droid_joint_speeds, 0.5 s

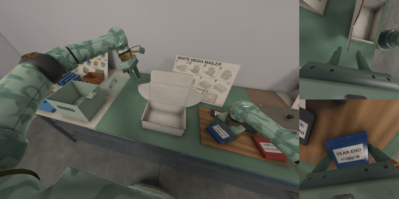R joints 50 44 -54 85 93 -106 120, 493 -311 874, 1 0 -100, -82 -58 -1, 110. L joints 95 37 -85 68 137 -102 -27, 578 209 1097, 0 -34 -94, -100 -1 1, 45. Torso joints 386. Base. Head 14 46. Camera 128 20 1424, 68 17 -72, 25 -97 0

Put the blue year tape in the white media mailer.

[0.00, 0.00, 0.00, 0.00, 0.00, 0.00, 0.02, 0.18, 0.00, 0.00, 0.00, 0.00, 0.00, 0.00, 0.00, 0.59, 0.000, 0.000, 0.000, 0.000, 0.00, 0.00]
